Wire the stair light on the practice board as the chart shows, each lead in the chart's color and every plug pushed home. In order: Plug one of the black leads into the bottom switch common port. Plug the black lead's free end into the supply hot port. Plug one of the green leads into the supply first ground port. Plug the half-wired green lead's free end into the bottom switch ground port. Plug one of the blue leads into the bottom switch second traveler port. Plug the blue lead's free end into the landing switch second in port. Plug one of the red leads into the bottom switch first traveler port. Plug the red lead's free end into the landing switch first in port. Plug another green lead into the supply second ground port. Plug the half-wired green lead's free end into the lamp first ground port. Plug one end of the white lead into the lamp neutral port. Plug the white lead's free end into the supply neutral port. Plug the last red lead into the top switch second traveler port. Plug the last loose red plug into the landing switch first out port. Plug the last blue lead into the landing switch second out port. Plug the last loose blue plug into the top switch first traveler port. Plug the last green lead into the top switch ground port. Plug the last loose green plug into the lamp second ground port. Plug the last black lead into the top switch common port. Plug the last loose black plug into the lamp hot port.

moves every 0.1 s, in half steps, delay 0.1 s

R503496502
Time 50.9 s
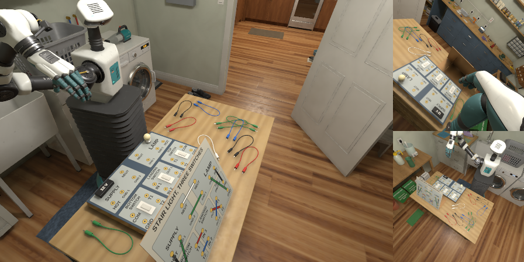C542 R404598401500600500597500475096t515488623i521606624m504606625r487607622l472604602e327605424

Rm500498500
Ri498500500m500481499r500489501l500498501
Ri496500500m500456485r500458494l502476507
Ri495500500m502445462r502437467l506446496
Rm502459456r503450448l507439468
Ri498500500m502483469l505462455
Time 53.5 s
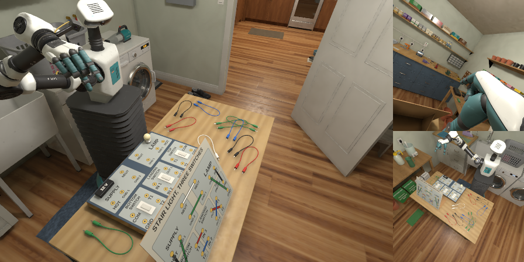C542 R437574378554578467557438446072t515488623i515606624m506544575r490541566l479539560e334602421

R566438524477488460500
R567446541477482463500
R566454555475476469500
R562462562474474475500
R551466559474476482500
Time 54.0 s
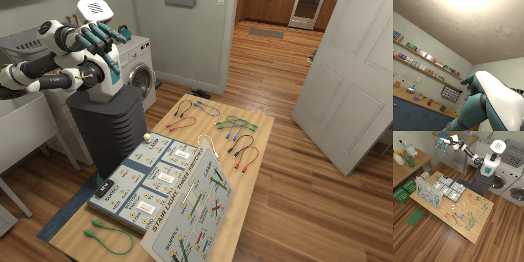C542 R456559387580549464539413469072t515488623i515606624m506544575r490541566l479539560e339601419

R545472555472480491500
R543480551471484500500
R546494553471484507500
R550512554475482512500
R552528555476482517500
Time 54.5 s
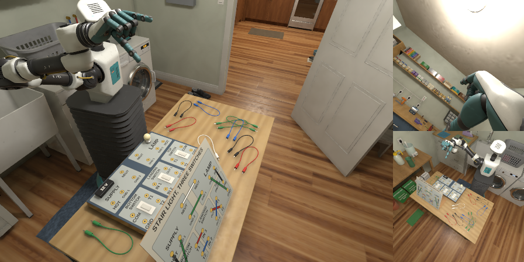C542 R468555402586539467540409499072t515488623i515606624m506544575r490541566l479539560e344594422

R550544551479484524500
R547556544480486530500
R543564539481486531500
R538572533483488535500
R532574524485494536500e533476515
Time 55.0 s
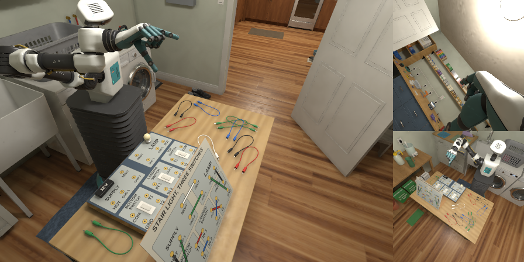C542 R481570413580553471560423522072t515488623i515606624m506544575r490541566l479539560e351585426

R526586518486496539500e524450546
R527596514487498540500e533446559
R519576508486502539500e533432569
R513582506488504538500e536440561
R504572501489504534500e535458548
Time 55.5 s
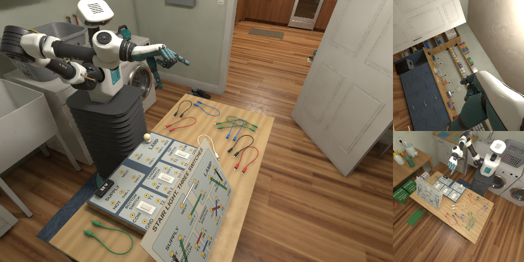C542 R486590415562570466578445530072t515488623i515606624m506544575r490541566l479539560e356573435

R499552497492504526500e528474534
R497536493494504520500e523486523
R498528496496504517500e515576411
R498518499497504512500e512500508
R497512501e510572417
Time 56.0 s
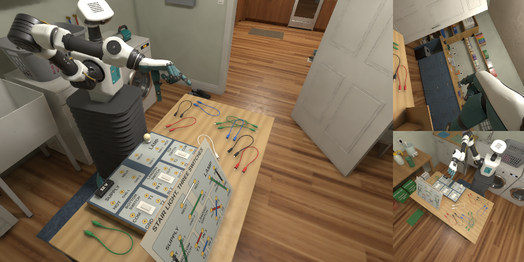C542 R485603413548578459588462530072t515488623i515606624m506544575r490541566l479539560e363567442

Re504578409
Re496588393
Re495590390
Re495590390
Re494588392
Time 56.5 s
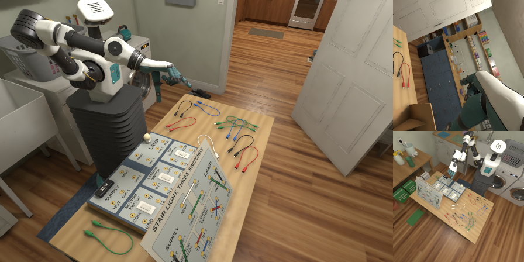C542 R485603413545579458589465530072t515488623i515606624m506544575r490541566l479539560e365564445

Re494588392
Re494588392
R498502503
R496502502
hold
hold
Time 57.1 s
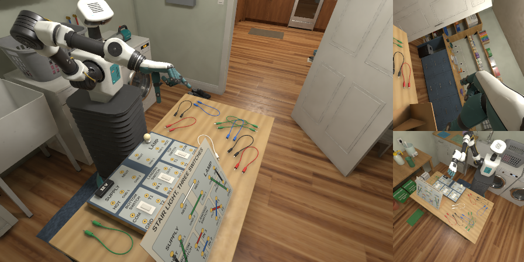C542 R485604413545579458589465530072t515488623i515606624m506544575r490541566l479539560e365565445

R494498501499504502500
R489498498498506503500
R486498493498510506500
R480498486498514506500
R478494483497518505500
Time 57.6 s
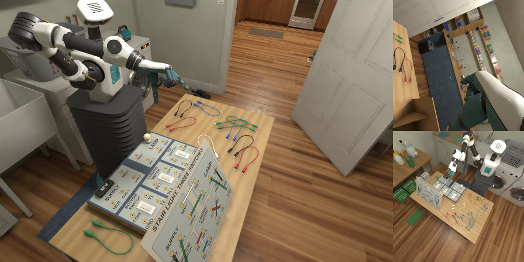C542 R483604411539580455592469525072t515488623i515606624m506544575r490541566l479539560e363566444

R474490477493524503500
R473484476493526500500
R472478474492528494500
R473470472490530490500
R474464475489530485500
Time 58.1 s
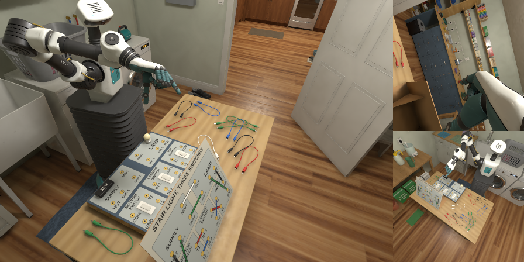C542 R475601403528577443595468505072t515488623i515606624m506544575r490541566l479539560e358569439

R476460479488528482500
R479458481489526478500
R481458485489522478500
R484462491490518479500
R486468495492512483500
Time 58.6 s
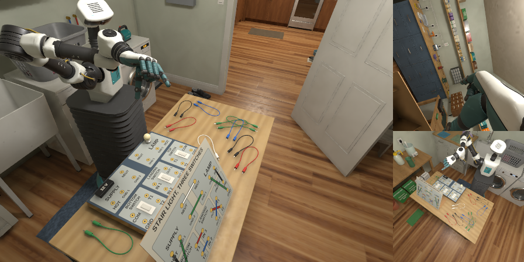C542 R470591397526566429586451487072t515488623i515606624m506544575r490541566l479539560e354573436

R491476499495508487500
R496486499
R499494502499502497500
hold
hold
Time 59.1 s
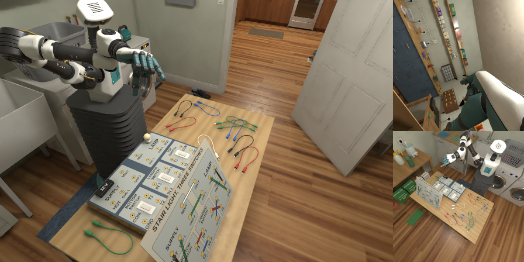C542 R468587396528561426581444484072t515488623i515606624m506544575r490541566l479539560e353574434

hold
R499496504
R498494506
hold
R499494504
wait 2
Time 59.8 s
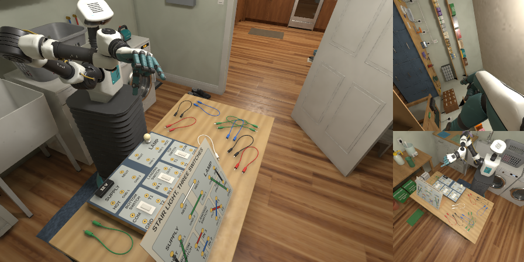C542 R468586396528561426581444484072t515488623i515606624m506544575r490541566l479539560e353574435

hold
R499492504
R497482505e496492495
R497468505e496476495
R497454505e495462497
R499448504e497456501
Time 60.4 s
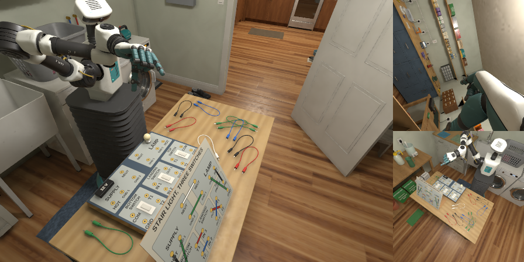C542 R468582396528561426581444484072t515488623i515606624m506544575r490541566l479539560e352570436

R499442504e498452503
R501448503500500500500e499454502
R501454503e498460496
R502458501e499460494
R502458501e499460494
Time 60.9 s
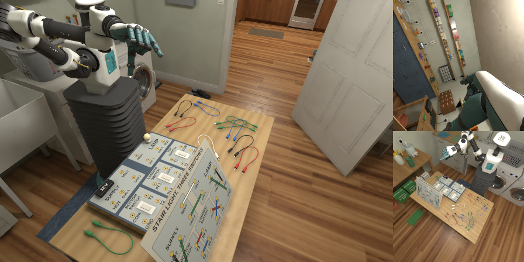C542 R467568396528561426581443484072t515488623i515606624m506544575r490541566l479539560e352557438

R502456504e499460497
R501460506e499462494
R502458504e499462494
R502458501e500462493
R502456501e499460494
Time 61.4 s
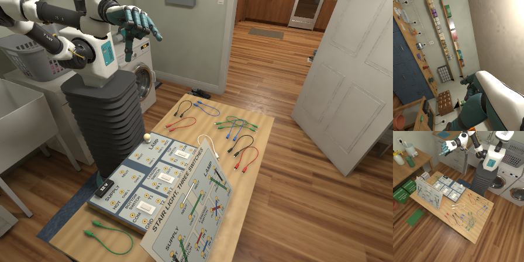C542 R468557396528561426581443484072t515488623i515606624m506544575r490541566l479539560e352544439

R501458503e499460494
R502458504e499462494
R502464504e501466491
R502472504e499472487
R501486503e499488487
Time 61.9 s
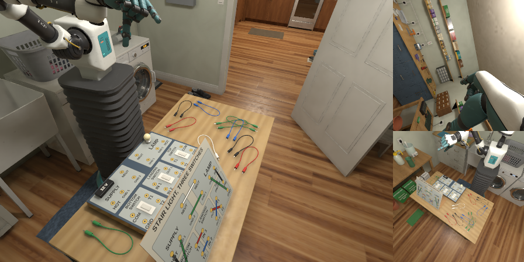C542 R468547396528561426581443484072t515488623i515606624m506544575r490541566l479539560e353533439

hold
hold
hold
hold
hold
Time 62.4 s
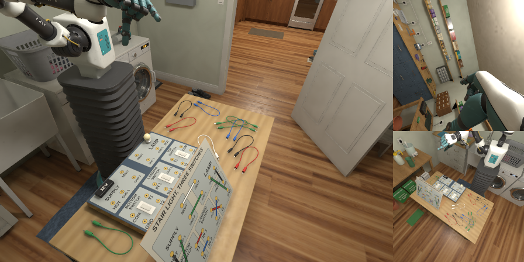C542 R468547396528561426581444484072t515488623i515606624m506544575r490541566l479539560e353531438

hold
R502498501
R502504497503498499500
R502510494
R503516492506498499500
R504522491507498497500
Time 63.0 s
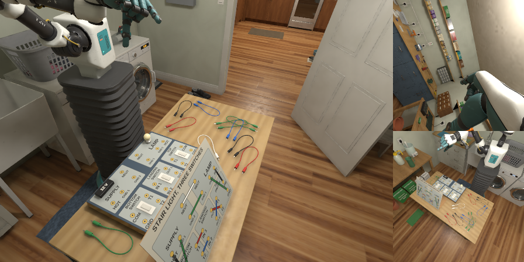C542 R468548395529562427581443484072t515488623i515606624m506544575r490541566l479539560e353532436

R503526488508496496500
R502530487509496494500
R503536485511496495500
R503542485512496493500
R504546483512496493500
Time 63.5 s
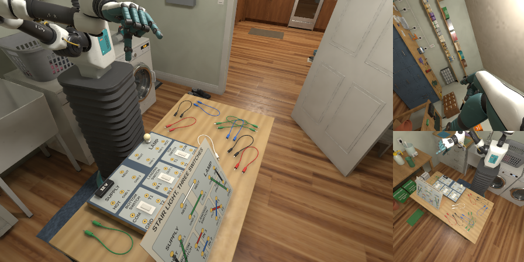C542 R469557391533567433579442482072t515488623i515606624m506544575r490541566l479539560e352541428

R504552483515496493500
R504554483516496491500
R503558485516496491500
R505564486517496490500
R505566489515496489500
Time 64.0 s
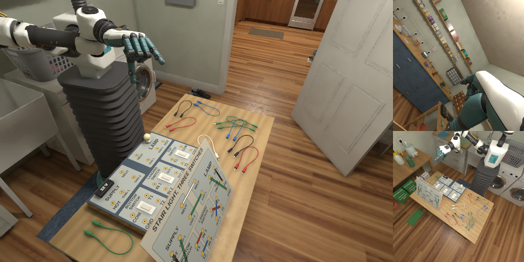C542 R470572387541572444576439476072t515488623i515606624m506544575r490541566l479539560e351558417

R504570491518496488500
R505572493518498488500
R504574498518498488500
R505576503519500486500
R505578506519500486500
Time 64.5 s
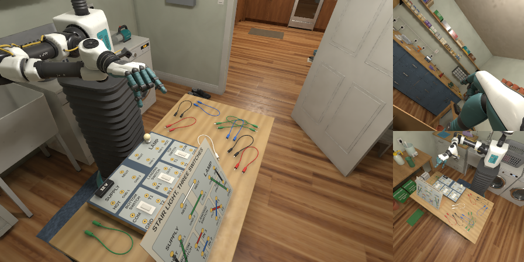C542 R471592384550575458570436468072t515488623i515606624m506544575r490541566l479539560e350583409

R504576508520500489500
R504576512521500487500
R503574517519502486500
R504570519518504488500
R504570519518504488500
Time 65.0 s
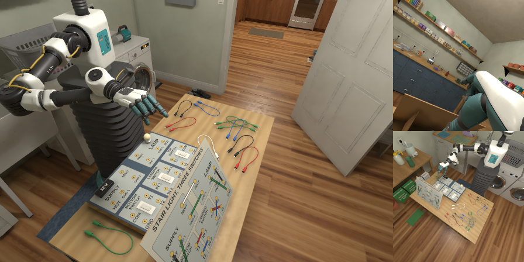C542 R472614387559575472561435456072t515488623i515606624m506544575r490541566l479539560e350613411

R502564518518506488500
R499562519518508488500
R499562519516510487500
R499558519515510489500
R498552521514512490500
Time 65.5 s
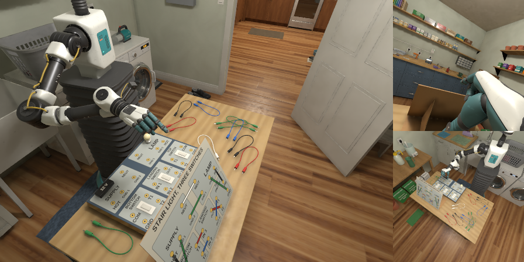C542 R472632392566572480551437441072t515488623i515606624m506544575r490541566l479539560e351636420

R498548521515512493500
R496544519513512492500
R496540519513510492500
R496538519512510493500
R496532517509510494500
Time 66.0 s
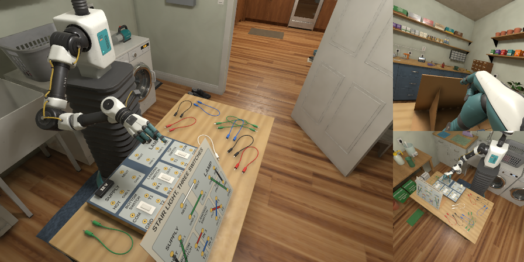C542 R471645396570569482539442428072t515488623i515606624m506544575r490541566l479539560e353653433

R497526515508508496500
R498522513507508497500
R499516512505506496500
R499512512504504498500
R499508509503502499500
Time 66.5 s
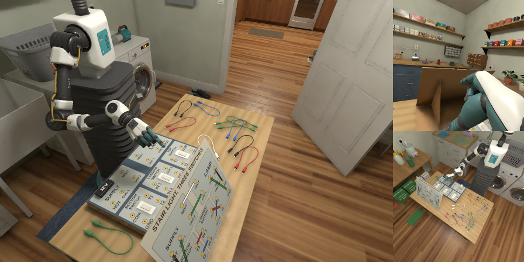C542 R470653400572567481531446422072t515488623i515606624m506544575r490541566l479539560e354661442

R499502504503502499500
R501498503
hold
hold
hold
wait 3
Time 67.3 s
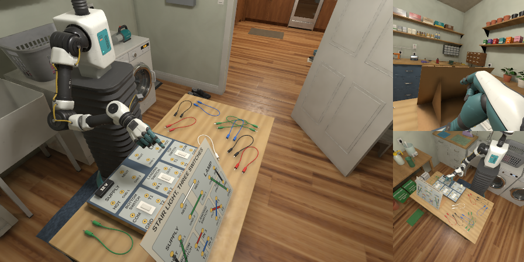C542 R470654401572567482529447420072t515488623i515606624m506544575r490541566l479539560e354662444

hold
R490512508496508509500t500506502i500494502
R473530515493518522500t500512501i500489501
R453546526491528535500i500488501
R440556534489536544500t500510499i500489496
R446548533493532539500t500509494i500488488
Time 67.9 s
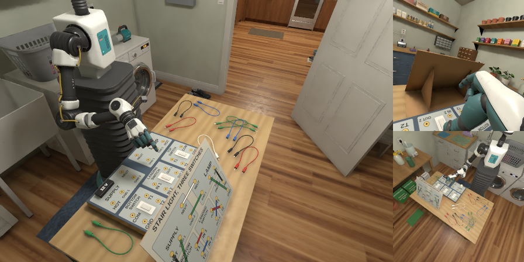C542 R462662403554578468526448419054t515499624i515593625m506544575r490541566l479539560e356668453

R458534527496524531500t500512488i500487483
R477516516t501512484i501489487
R492504504498504506500t501510488i501490494
R500500500t501512493i501490498
Ri501492500
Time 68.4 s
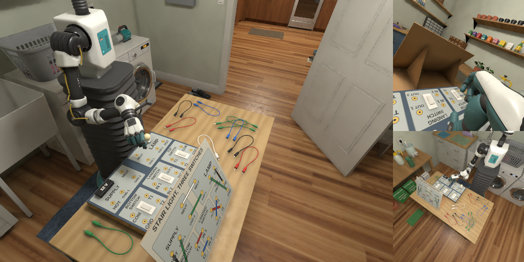C542 R453669407534584458524449417026t516517608i516573608m506544575r490541566l479539560e360674468

Rt501511499i501495500
Rt500503500i500499500
Rt500501499i501494498m500500498r500500498l500500499
Rt500499500i500497500m501500500r500499500 B501500505
Rt500502500m500500501 B502501514
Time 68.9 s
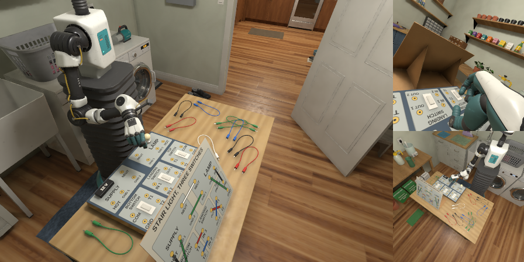C542 R454669407534584458524450417012t517527606i518565607m506544573r490540565l479539559e361674468

Rt500503499i500497499m500500501 B503501526
Rt501510496i502491495m500500497r500501498l500500498 B505501538
Rt501501500i500501500m499500500r500501500l500500501 B506502549
Rm500500501l500500501 B507503558
Rt500496502 B508503565
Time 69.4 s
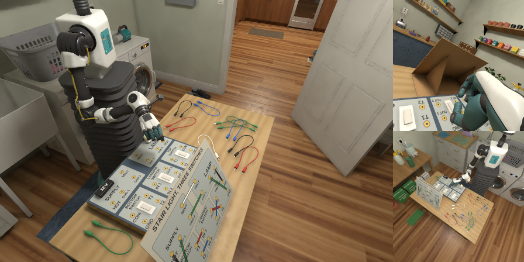C542 R472669419539584463535450421005t518532605i518561606m506543573r490540565l479539559e371674467

B509503572
B510504575
B510504577
B510504577
B509504575
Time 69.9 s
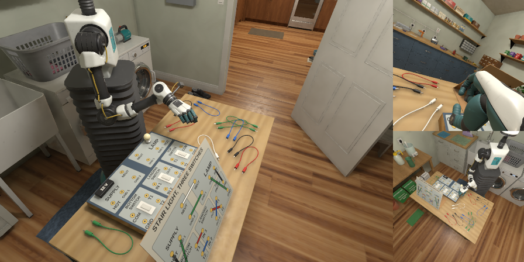C542 R506669453548584475555450434009t518529606i518565608m506543574r490541566l479539560e394674471

B509503571
R496496502 B508503566
B507503558
B506502549
B505501539
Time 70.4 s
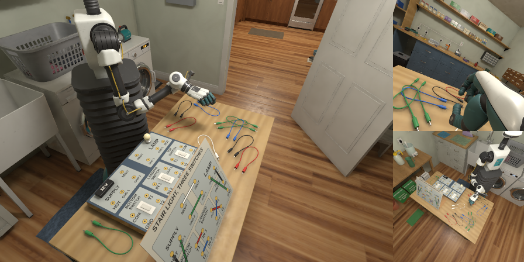C542 R527669489552584488570450449009t518529606i518565608m506543574r490541566l479539560e414674479

B504501527
B502501515
hold
hold
hold
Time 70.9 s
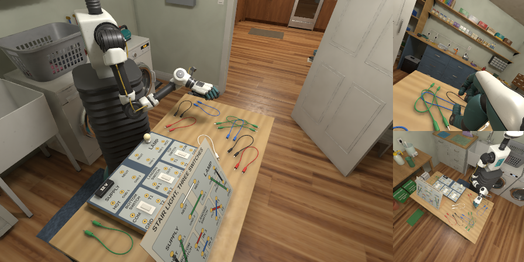C542 R531669500553584492573450454009t518529606i518565608m506543574r490541566l479539560e421674484

hold
hold
hold
R516514491493500507500
R535532478481502516500
R556552461472504527500
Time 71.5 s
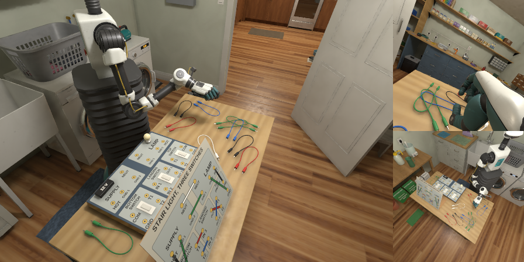C542 R532670499551585490574450455010t518529606i518565608m506543574r490541566l479539560e422674483

R568564447466504535500
R567566430465506541500
R561560418466508542500
R549552407467510545500
R537542399468510546500
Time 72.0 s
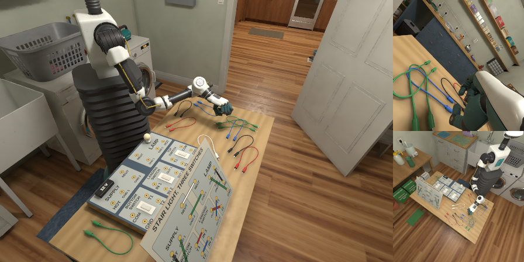C542 R547687482521590462586465464010t518529606i518565608m506543574r490541566l479539560e441668484

R521534391474512548500
R509530387479512549500
R501532406485510540500
R496536434490508529500
R495536465494506515500
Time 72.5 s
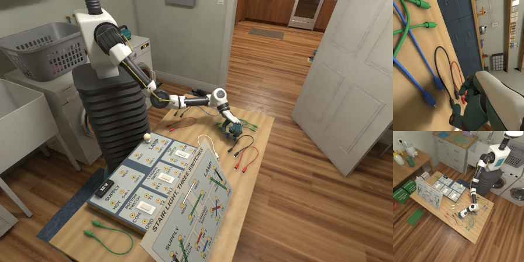C542 R552698453480579443591495460010t518529606i518565608m506543574r490541566l479539560e459657486

R495530489
R494516501
R496502502
hold
hold
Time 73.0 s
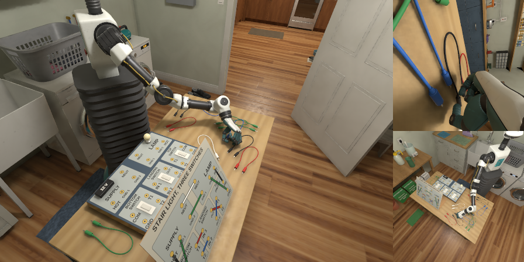C542 R552705449473576441591500458010t518529606i518565608m506543574r490541566l479539560e463654488

R497496479
R495494458499500502500
R494498455
R494506469
R496514485
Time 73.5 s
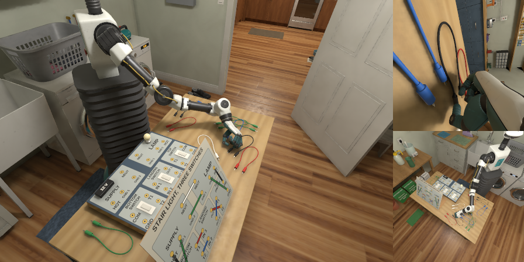C542 R551705442472576441591501458010t518529606i518565608m506543574r490541566l479539560e464653485

R498516496
R498510503498500499500
hold
hold
hold
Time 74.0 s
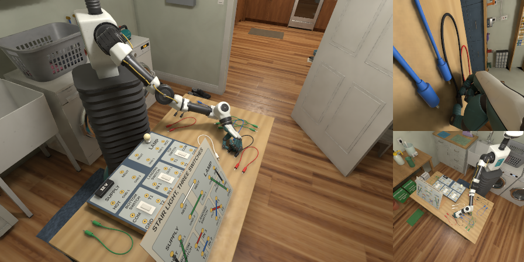C542 R551708440472575441590500457009t517529606i518565607m506543574r490541566l479539560e465652486

Rt500505501i500496501
hold
Ri500495500
Ri501494500
R494502501
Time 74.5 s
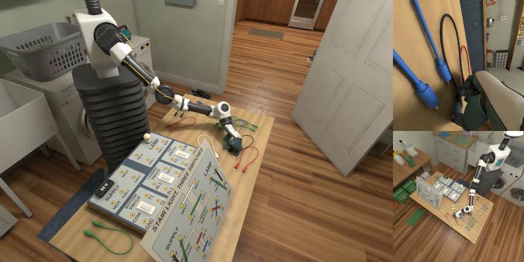C542 R552708440472576441591500457004t517534607i518562608m506543574r490541566l479539560e465652486

Rt501497500i500499500
Rt501504496i501494496m500500498r500500499l500500499
Rt502512492i502488492m500500497r500500497l501500497
Rt503517490i504484490m500500497
Rm500500497r500500497l501501497
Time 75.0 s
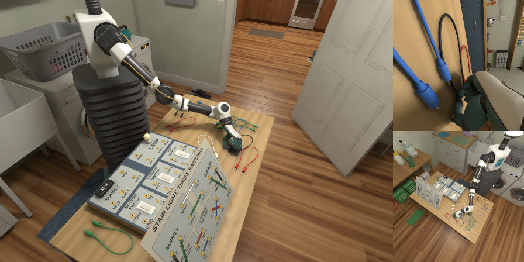C542 R552708440472576441590500457002t517534605i518558606m506543572r490540564l479539558e465652486

Rt503518490i504484491m500500497r500500497l501500498
Rm500500497l500500498
Rm500500497r500500497l500500498
hold
Ri504483490m500500497r500500497l500501498
R494500501
R494498501m500500497r499501498l500501498
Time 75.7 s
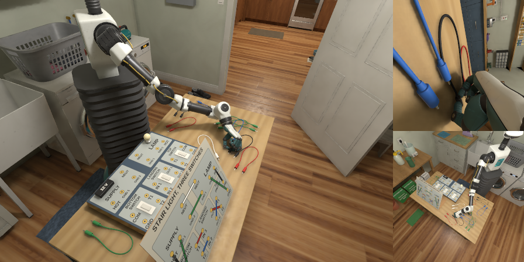C542 R552708440472576441591500458001t517534606i518558607m507544566r491540559l479540553e465652486

R494492501
R494484501
R496472502501500498500t502516490i503485491m500501499r500501499l500501499
R496460502t501512493i502489494m500501499r500501498
R496450502504500498500t500508495i501493496m500501499l500501499
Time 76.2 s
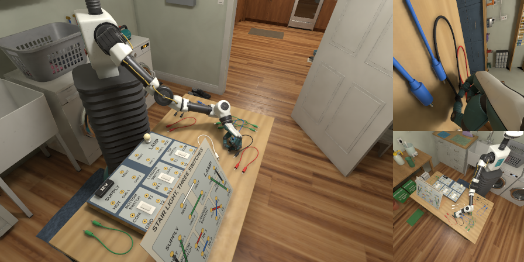C542 R551705440473576441591500458002t518534606i519558607m507544563r490542557l478542551e464653484

R498442503507500497500t501508495m500501499r500501499
R501430503509500497500r500502500
R501420503512500493500
R501410503515500493500
R499402504517500492500i501493497
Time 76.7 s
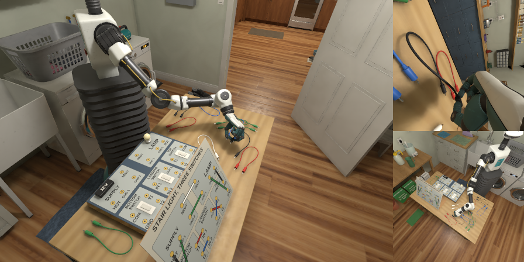C542 R552688441476582447591499458003t518534606i518558607m507545562r490543556l478542550e461652476

R501396506521502490500t501510495i502491496m500500501
R503392507524502490500t501512493i502490494
R504390505525500488500t501514492i502488493
R504388505528500488500t502516491i503486492
R504388505528500488500t502517489i503485490
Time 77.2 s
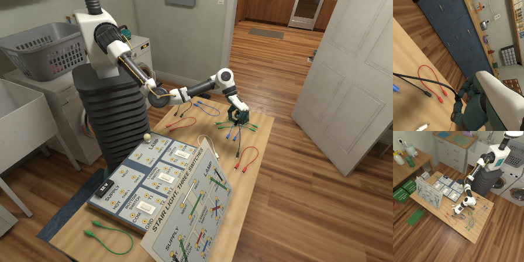C542 R554661443484593466591500458002t518534606i518558607m507545563r490544556l478542550e462643463

R503388507528500488500t502518489i503484490
R503390509528500488500t502517490i503486491
R503400514530498489500t502518489i503484490
R503408524528494490500t502516490i502485491m500500499
R501418534527490492500t502512493i502489494r500500499
